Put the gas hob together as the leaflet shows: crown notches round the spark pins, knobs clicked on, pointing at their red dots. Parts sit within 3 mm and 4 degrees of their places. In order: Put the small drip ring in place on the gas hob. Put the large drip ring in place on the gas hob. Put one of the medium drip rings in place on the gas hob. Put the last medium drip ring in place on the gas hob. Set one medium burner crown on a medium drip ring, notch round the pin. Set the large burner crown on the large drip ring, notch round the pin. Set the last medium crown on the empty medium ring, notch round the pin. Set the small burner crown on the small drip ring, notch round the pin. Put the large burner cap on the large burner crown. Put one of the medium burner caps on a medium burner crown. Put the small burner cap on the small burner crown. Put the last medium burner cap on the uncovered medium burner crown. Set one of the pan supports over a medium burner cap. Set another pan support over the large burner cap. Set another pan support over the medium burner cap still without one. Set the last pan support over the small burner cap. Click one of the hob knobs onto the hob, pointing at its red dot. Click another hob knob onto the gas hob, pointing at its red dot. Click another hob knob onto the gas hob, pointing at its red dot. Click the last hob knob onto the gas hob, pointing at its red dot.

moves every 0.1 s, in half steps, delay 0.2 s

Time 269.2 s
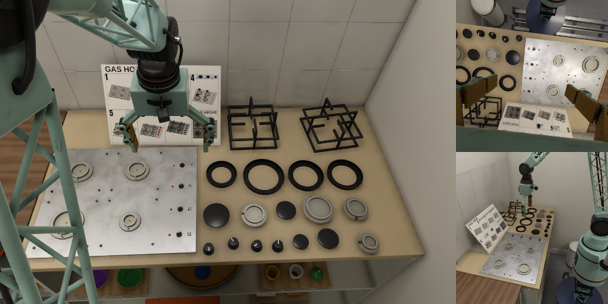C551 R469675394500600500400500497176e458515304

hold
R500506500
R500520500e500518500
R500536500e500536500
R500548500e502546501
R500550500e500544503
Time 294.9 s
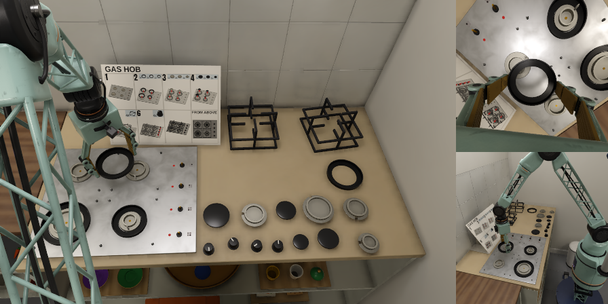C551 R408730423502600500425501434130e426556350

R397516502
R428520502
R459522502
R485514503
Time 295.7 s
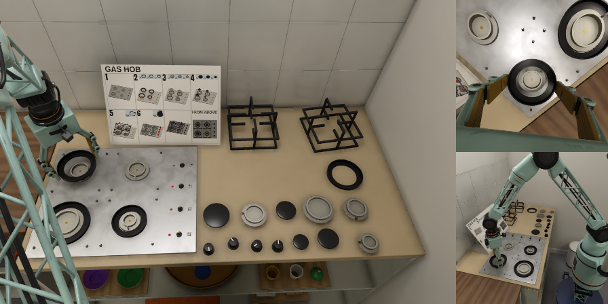C551 R377735423500600500425500434130e408562352

R500524500
R500534500
R500534500
R500528500
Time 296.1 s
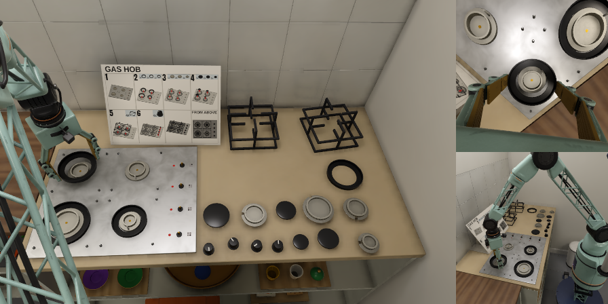C551 R377738423500600500425500434130e408563353

R500520500
hold
hold
R500502500500500500513
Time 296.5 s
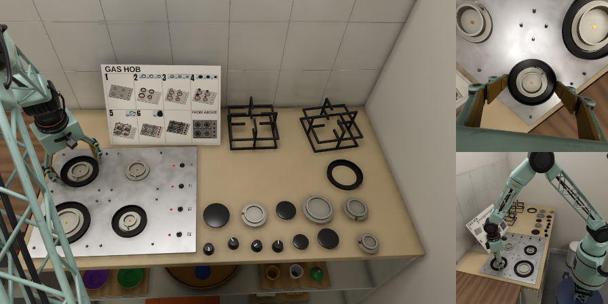C551 R377744423500600500425500434130e406567356

hold
R500500500
hold
hold
R500496500
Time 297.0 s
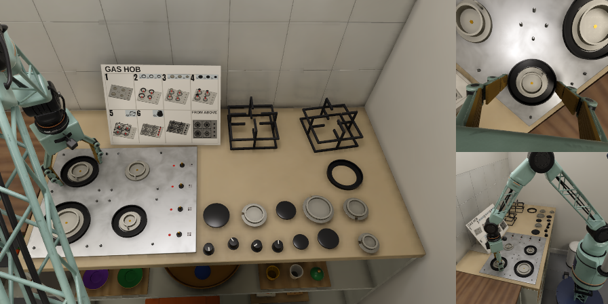C551 R377744423500600500425500434140e406566356

R500488500
R503476500500500500509
R513464500
R528458500
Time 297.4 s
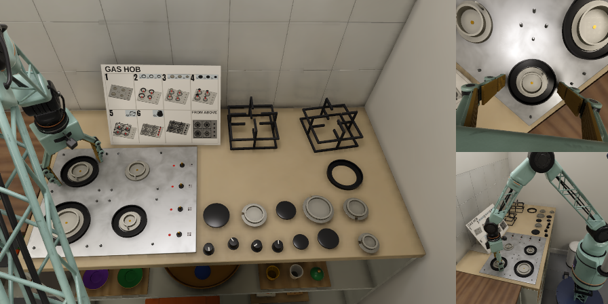C551 R378743423500600500425500434143e407566356

R562468500
R595482501
R621492502
R631498500
